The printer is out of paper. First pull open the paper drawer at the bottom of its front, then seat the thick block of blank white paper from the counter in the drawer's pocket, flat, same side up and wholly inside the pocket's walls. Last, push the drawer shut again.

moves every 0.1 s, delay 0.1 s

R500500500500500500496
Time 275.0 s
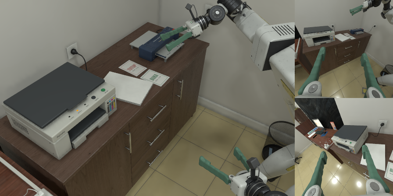C543 R522675528412542479486520597124e622671602 L563700391462528588592511536124e644713281

R498506501498501500500
R495516503496502500489
R491528506492503500500
R486539509489505500489
R483545508487506501500
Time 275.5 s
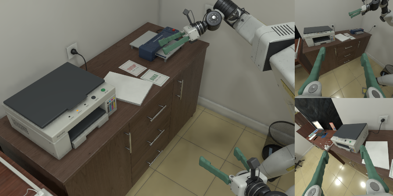C543 R519684530411541478490529595109e623680602 L563700391462528588592511536124e644713281

R481547504485507501488
R478547499484507501500
R476546495484507501486
R474543491483508501500
R472540487483508501485
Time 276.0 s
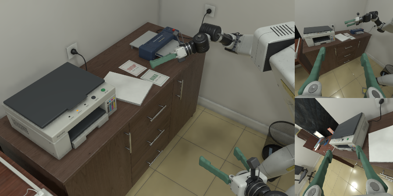C543 R507710530408534479501555584080e628715593 L563700391462528588592511536124e644713281

R471538482484508502500
R470536477484508502486e498564438
R470534474483507501500e495556434
R469531472483507501486e493545434
R468529471484508502500
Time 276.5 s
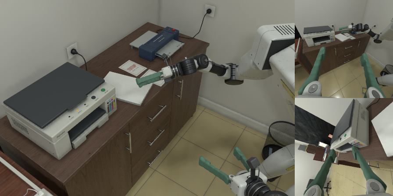C543 R491730519405527483511578562056e626747565 L563700391462528588592511536124e644713281

R468528470485508502487
R468528469485507501500
R468526469485507501490
R468526469486507501500
R468527469486507501500
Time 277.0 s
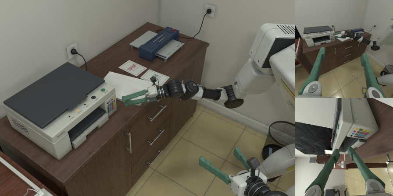C543 R473746502403522488516592535031e619761533 L563700391462528588592511536124e644713281

R468528470486507501500
R468529471487507501500e480498453
R469529474488506501500e479495457
R471529477489506501500
R476525482491505501500
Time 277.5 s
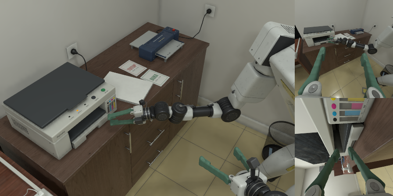C543 R456762487402518495518598510031e609761509 L563700391462528588592511536124e644713281

R483518488493503500500
R490510494496502500500
R496504498
R499500500
hold
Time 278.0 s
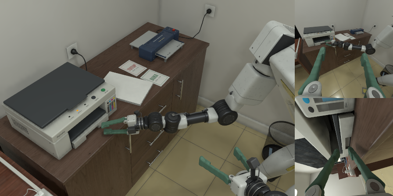C543 R450770482402517497517599501031e602757500 L563700391462528588592511536124e644713281

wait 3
R499500501
hold
hold
R499500500
R491502500
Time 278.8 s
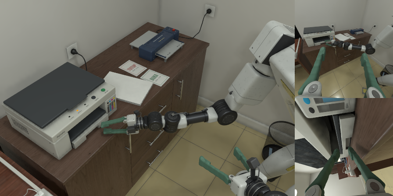C543 R450769482402517497517599501031e601757500 L563700391462528588592511536124e644713281

R482504500
R476505501
R475506501
R477505501
R481504500
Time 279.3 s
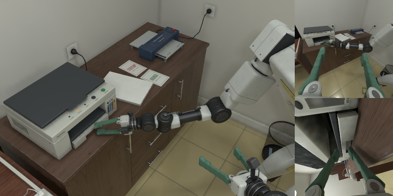C543 R440771483401517497517599501031e592752499 L563700391462528588592511536124e644713281

R489502500
R497501500
hold
R499501500500500499469
hold
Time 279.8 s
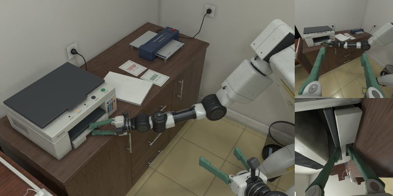C543 R435772483401517497517599501031e586748499 L563700391462528588592511536124e644713281

R499500500500500500500
hold
R500500500
hold
hold
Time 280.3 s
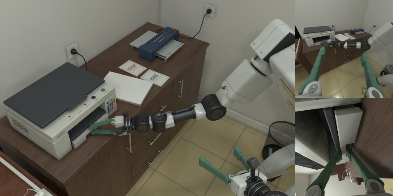C543 R435772483402517497517599501015e586748499 L563700391462528588592511536124e644713281

Re499500504
Re498499510
Re497499513
Re496498514
Re496498514
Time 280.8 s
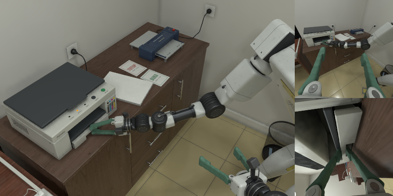C543 R435772483401517498517599500014e585747502 L563700391462528588592511536124e644713281

Re496497513
Re495497513
R502501499e497498513
R510501493
R521501485
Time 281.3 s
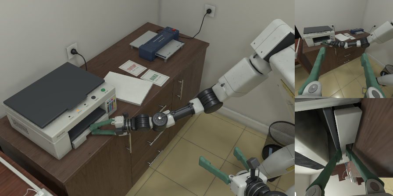C543 R435772482401517498517599500014e583746508 L563700391462528588592511536124e644713281

R534501477
R540501472
R542501471
R542501471
R543501470
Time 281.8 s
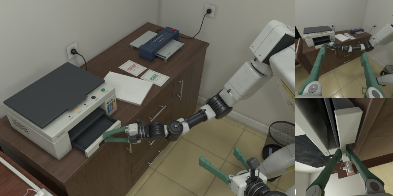C543 R454772469401517498517599501014e596755508 L563700391462528588592511536124e644713281

R543501470
R543501470
R543501470
R543501470
R543501470
